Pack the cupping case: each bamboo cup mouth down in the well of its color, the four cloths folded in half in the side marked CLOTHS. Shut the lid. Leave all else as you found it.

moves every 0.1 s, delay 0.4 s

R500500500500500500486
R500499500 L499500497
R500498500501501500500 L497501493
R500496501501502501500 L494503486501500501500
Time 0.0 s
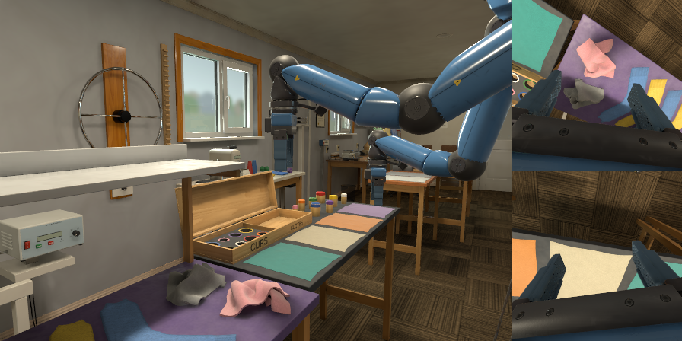C507 R616570570500600500477500403094e657527503 L521525464500600500477500403094e583492421

R501495501501503501500 L491505478
R501492502502504501500 L488508468501500502500
R501490502503505501500 L486509461501500502500
R501489502503506501500 L485510456501500502500
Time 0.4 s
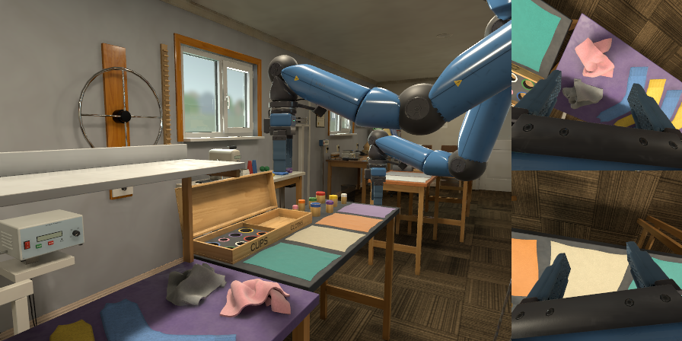C507 R616569570500600501476501403080e657527503 L520526462500600500477500403094e583492421

R501489502503506502500 L486510454501500503500
R502489502503506502500 L488510453500500503500
R502489502503506502500 L490510452500500503500
R502490502503506502500 L493509452500500503500
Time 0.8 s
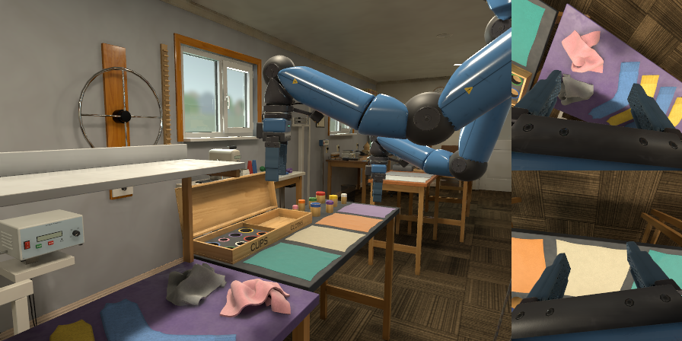C507 R617566571498600504470503405080e658527503 L514529448497600502477501403094e583497413

R502490502503506502500 L496509452500500503500
R502489502503507502500 L498509452500500503500
R502488502502507502500 L499508452499500503500
R502488501502506502500 L501508451499499503500
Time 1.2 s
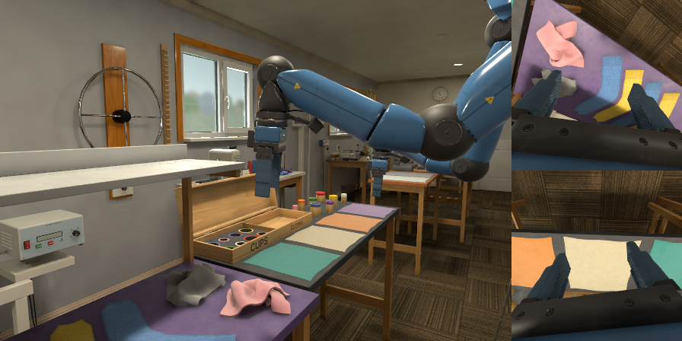C507 R617560572496599510460507409080e659527502 L509534424492600503477501403094e584504399

R502488502503506502500 L504508451499499503500
R502488502503507502500 L507507452498500504500
R502488501503507503500 L508506452498500504500
R502488501503506503500 L511506452498500503500
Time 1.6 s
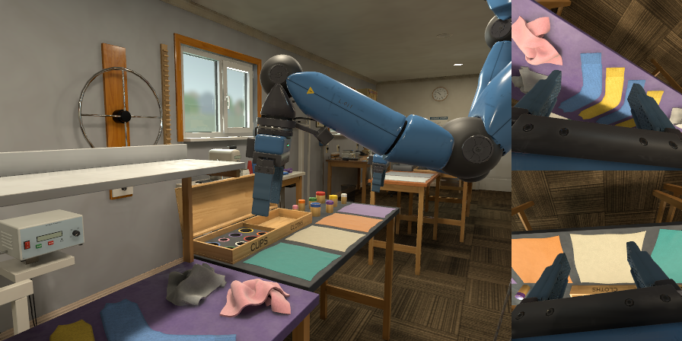C507 R618556573494599513451509413080e659527501 L508537406488599503477500403094e587509391

R503488501503506503500 L513506453498500503500
R503488500503507502500 L516506453498500503500
R503488500503507503500 L518505454497499503500
R502487500503507503500 L520505455497499503500
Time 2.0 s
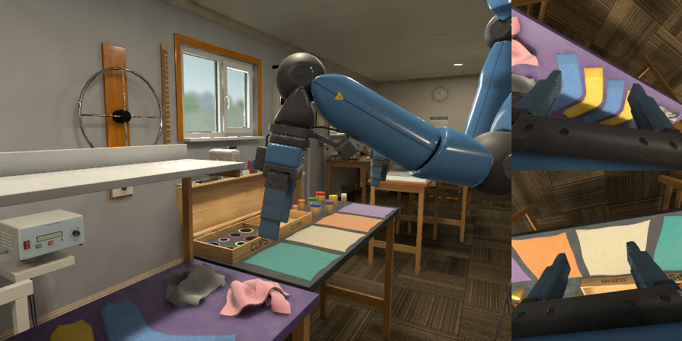C507 R619551574492598519443511419080e659528500 L511541384483598501477497403094e594514382

R503487500502507503500 L522504456497500502500
R503487500502506503500 L525503457496500502500
R503487500503507503500 L527503459496499502500
R503487500503507504500 L529502460496499502500
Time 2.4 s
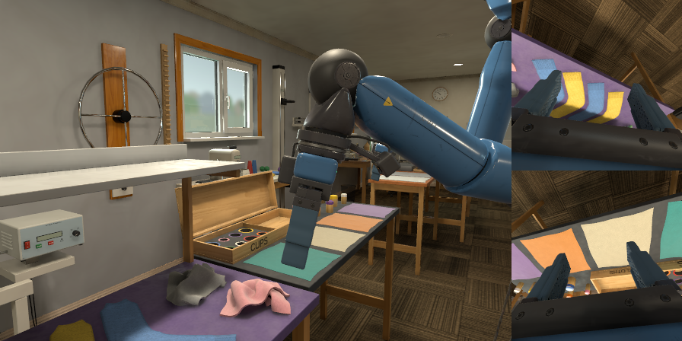C507 R620545574490596524434511426080e660528499 L519543364478598498478493403094e602519375

R504487499503507504500 L531501461496499502500
R504486499503507504500 L533501463495499502500
R504486499503507504500 L535500465495500502500
R504486499503508504500 L538499468495500501500
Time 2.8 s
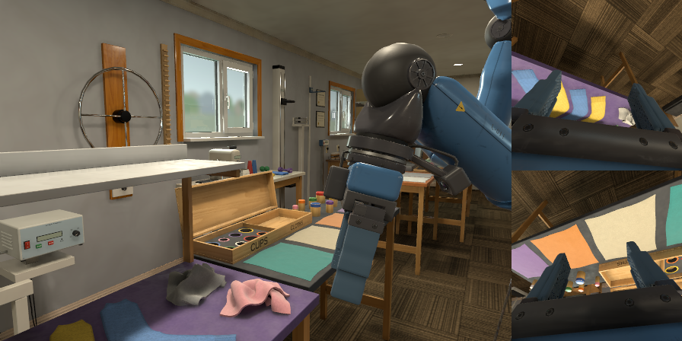C507 R621539574487595530425510435080e661528498 L532545343474596492479486403094e615524370

R505486498503508504500 L540499471494499501500
R505486498503507504500 L541498472494499501500
R505486498503507504500 L542497473494499500500
R505486497503508505500 L543496476494499500500
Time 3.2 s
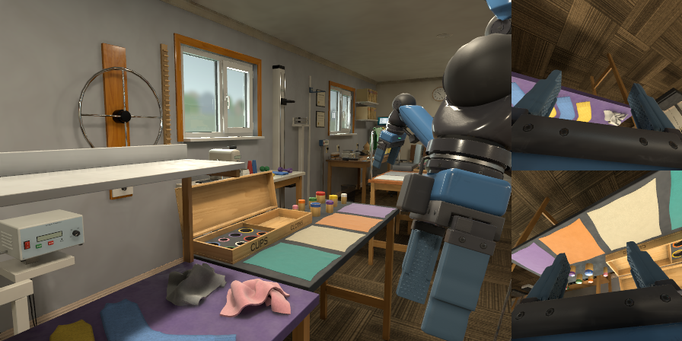C507 R623533573485592536418508444080e662528497 L547545327471595486480479404094e626527369

R504486497502508505500 L543495479494498500500
R504487497502507505500 L540495483494498499500
R504489498502505504500 L534495488494499499500
R503492498502504503500 L525496493496499499500
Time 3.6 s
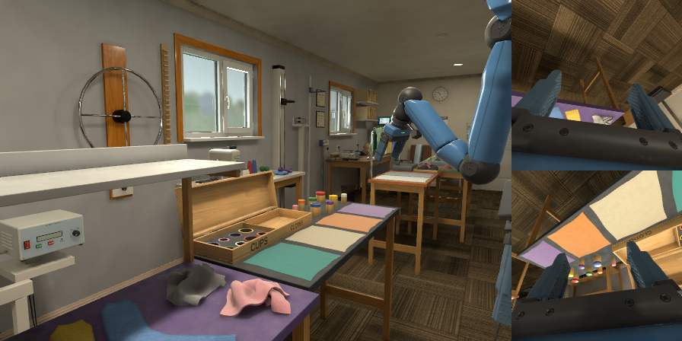C507 R625527572483589542411505454080e662529496 L566543316470593477481471406094e637529373

R501494499501503502500 L517498496498499499500
L509499497499500499500
R500499500
hold
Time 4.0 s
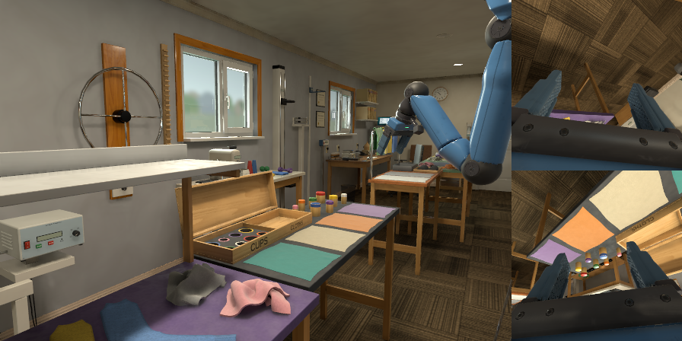C507 R627522571482587545408501462080e663529496 L580542310471591470483464408094e643529378

hold
hold
R500501500 L500501500
R500505500e500506499 L500505500e501506501
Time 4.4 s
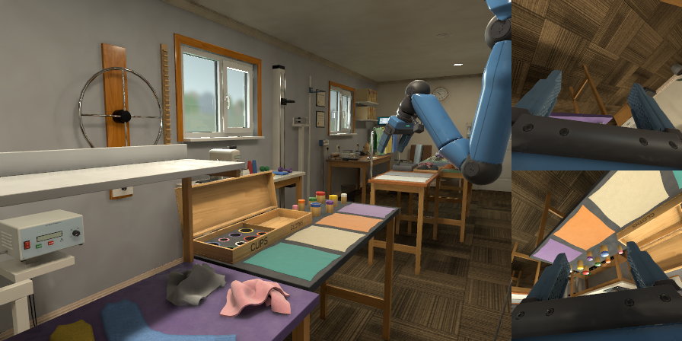C507 R627521571482587546407500464080e663529496 L583541310472591469482463409094e644530379

R500511500e500512500 L500511500e500512501
R500516500e500518500 L500516500e500518500
R500520500e501520499 L500520500e501520501
R500525500e502521495 L500524500e502520503
R500525500e502520495 L500524500e502520503
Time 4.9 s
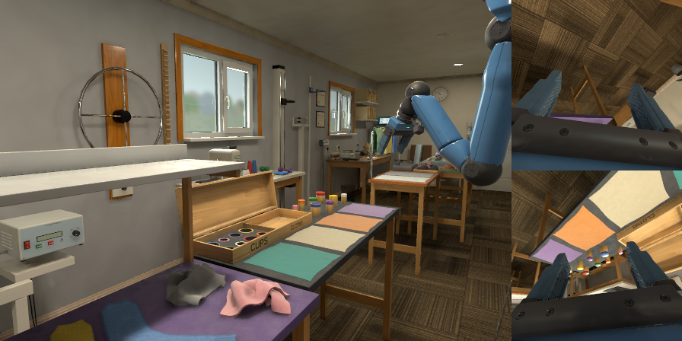C507 R627523571482587546407500463080e663529495 L583543310472591469482463409094e644530380

R500521500e501520498 L500521500e501520501
R500519500e500520500 L500520500e501520501
R500518500e499520501 L500518500e500520500
R500519500e500520500 L500519500e500520500
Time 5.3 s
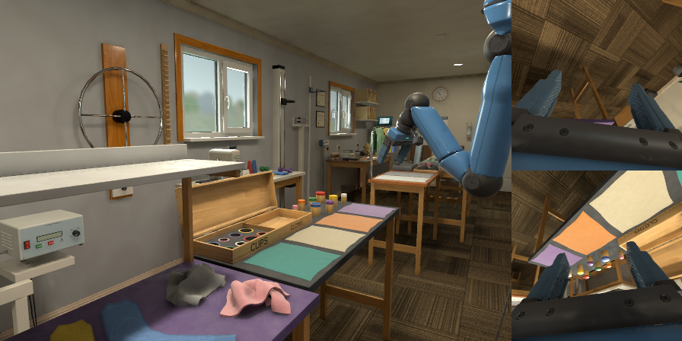C507 R627534571482587546407500463080e664540494 L583554310472591469482463409094e645540380

R500518500e500520500 L500519500e500520500
R500519500e500520500 L501520500e501520501
R500518500e500520500 L501519500e500520500
R500519500e500520499 L500519500e500520500
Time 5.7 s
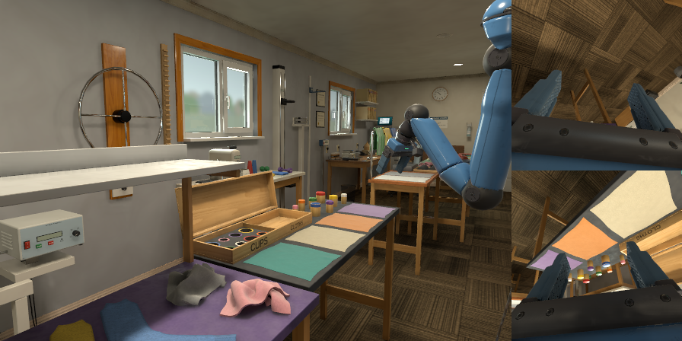C507 R627541571482587546407500463080e664546494 L583561310472591469482463409094e645547380

R500519500e500520500 L500518500e500520500
R500519500e500520500 L500519500e500520500
R500519500e500520500 L500519500e500520500
R500520500e500520499 L500520500e500520500
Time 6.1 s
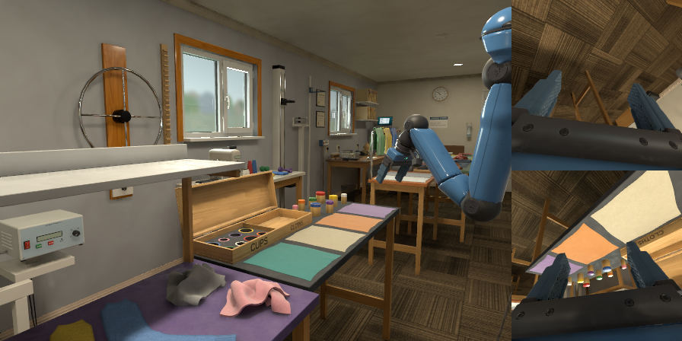C507 R627550571482587546407500463080e664555494 L583570310472591469482463409094e645556380

R500520500e500520499 L500520500e500520500
R500519500e500520500 L500519500e500520500
R500518500e500520500 L500518500e500520500
R500518500e500520501 L500518500e500520500
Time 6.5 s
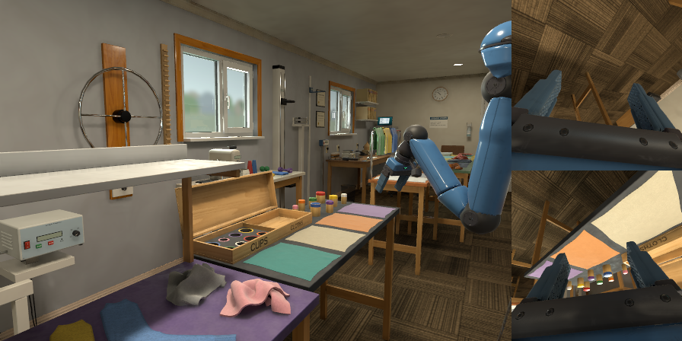C507 R627559571482587546407500463080e664564494 L583579310472591469482463409094e645564380

R501515500e498520503 L500515500e499520498
R501510500e498516504 L500510500e498517498
R500505500e499508502 L500504500e499508499
hold
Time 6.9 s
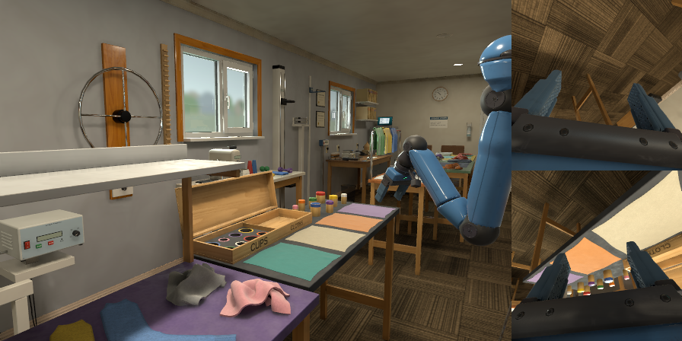C507 R627567571482587546407500463080e664572494 L583587310472591469482463409094e645573380

hold
hold
hold
R500500500
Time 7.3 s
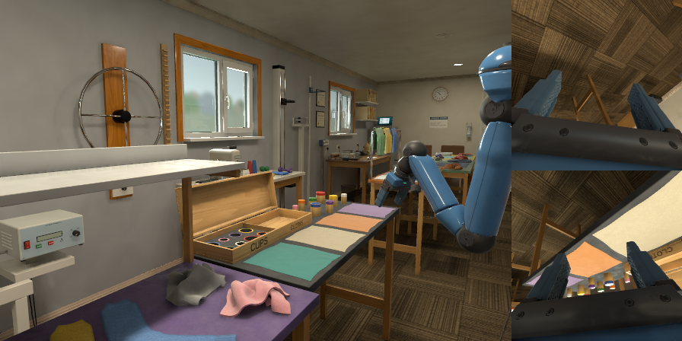C507 R627571571482587546407500463080e663579496 L583591310472591468482463409094e644580379

B502497500
B506492500
B510484500
B515477500
B520470500
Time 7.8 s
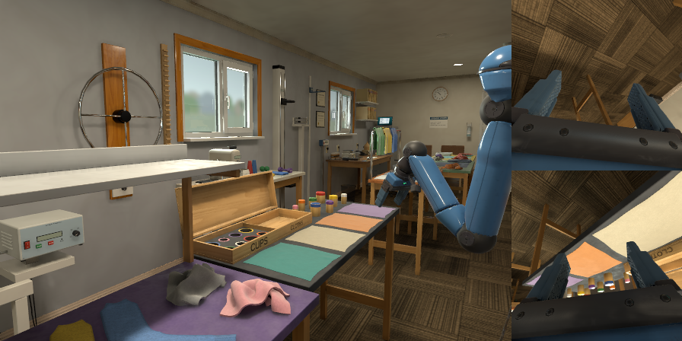C507 R627571571482587546407500463080e663579495 L583591310472591469482463409094e644579380

B524465500
B527459500
B530455500
B533451500
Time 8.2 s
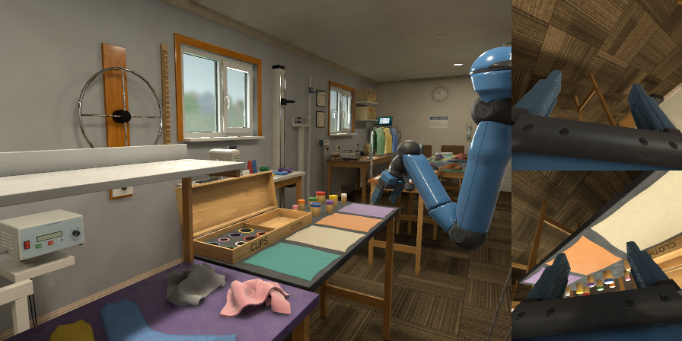C507 R624570579481587547407500463080e660579503 L580591318472591469482463409094e642579387

B535447500
B537444500
B538443500
B539442500
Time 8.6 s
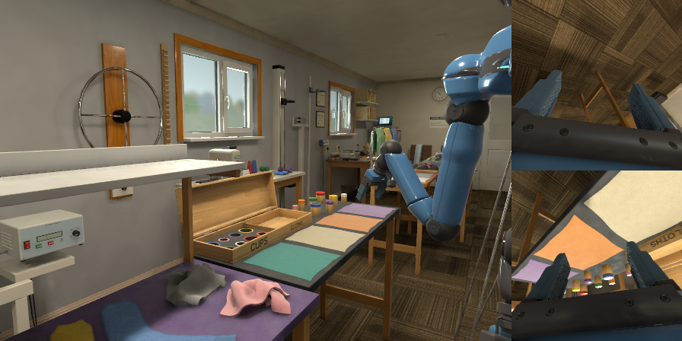C507 R616571600482587546407500463080e653579522 L572591339472591469482463409094e634579406

B538442500
B537443499
B536445499
B535448500
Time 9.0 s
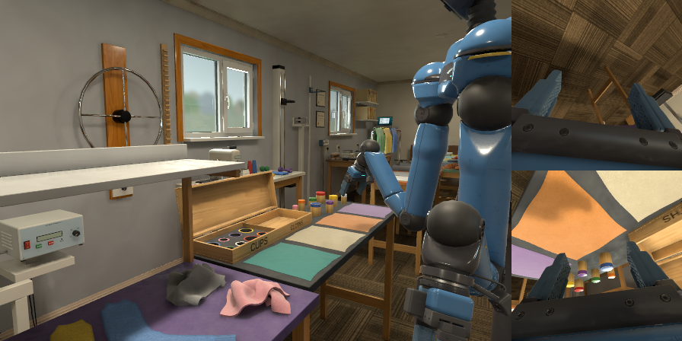C507 R605571629482587546407500463080e643579550 L562591367472591469482463409094e624579434

B532452500
B529456500
B526461500
B523466500
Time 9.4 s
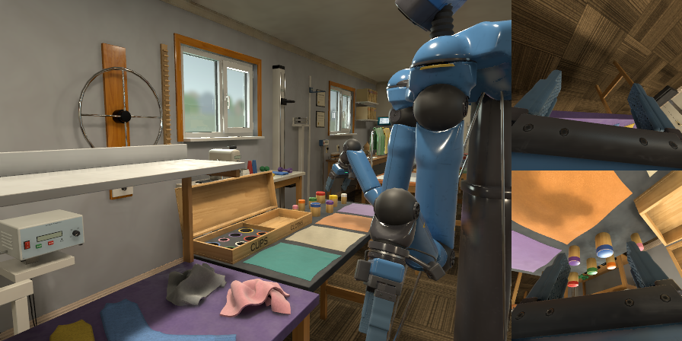C507 R595571657482587546407500464080e633579578 L551591395472591469482463409094e614579462

B518473500
B514480500
L501501498500500500500 B509487500
B504493500
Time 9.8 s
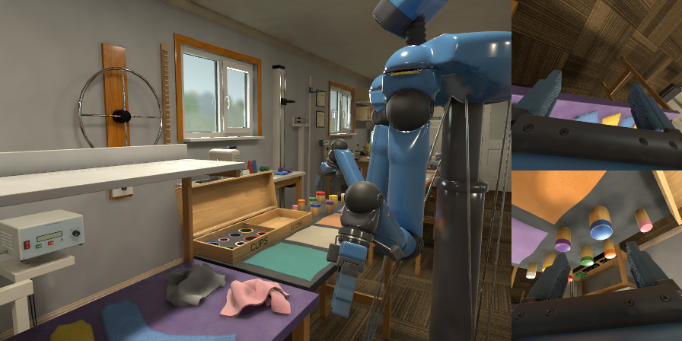C507 R587571678482587546407500464080e624579600 L543591417472591468482463409094e605579484

hold
hold
L500500499
hold
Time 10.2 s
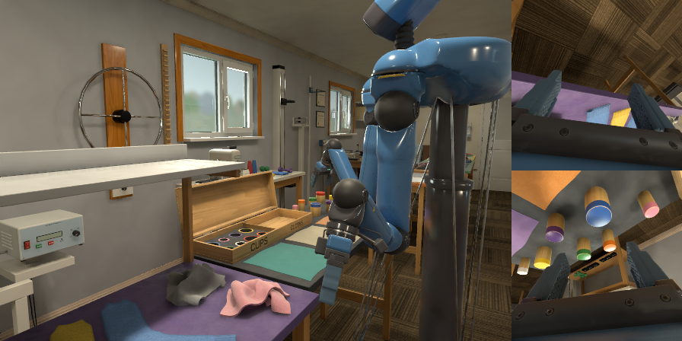C507 R584571687482587546407500464080e620579611 L540591426472591468482463409094e601579495

hold
hold
hold
hold
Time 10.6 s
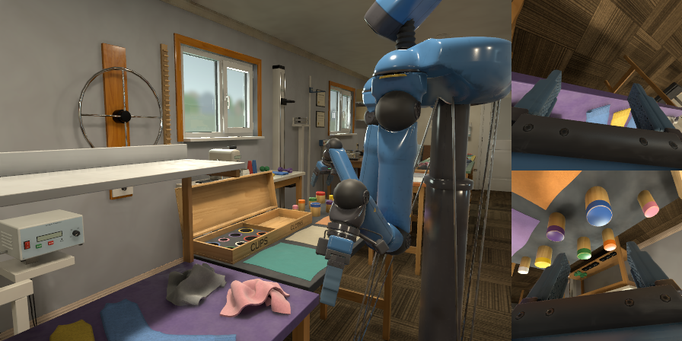C507 R584571686482587546407500464080e620579611 L540591425472591468482463409094e601579495

R499504500499499500492
R497510502498498499500
R495519504496497498500
R494526505494497498500
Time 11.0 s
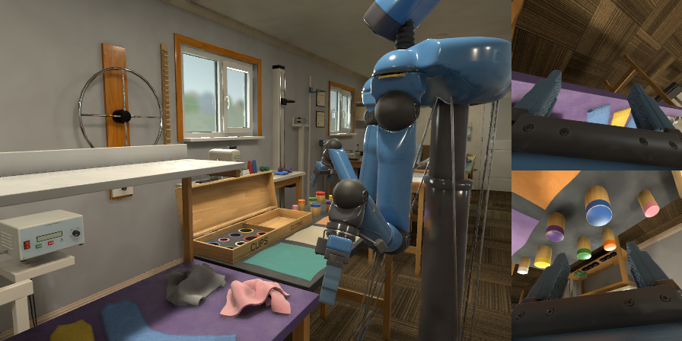C507 R584571687482587546407500464080e620579611 L540591425472591468482463409094e601579495

R494530505494497497500
R494530505495497497500
R496527504496498498500
R497522503497499499500
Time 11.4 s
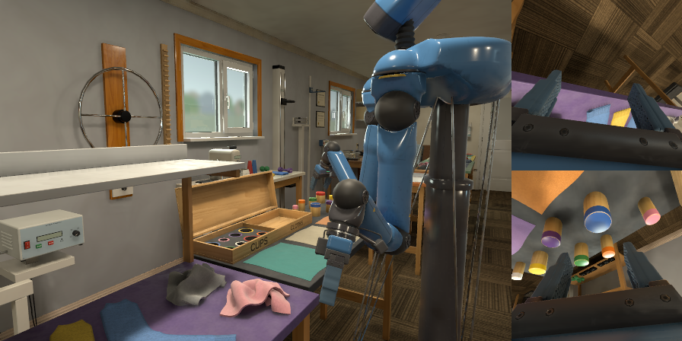C507 R582579688482590540408500460072e620579611 L540591425472591468482463409094e601579495

R498518503498500499500
R498516502
R499515502499500500500
R499515502498500500500
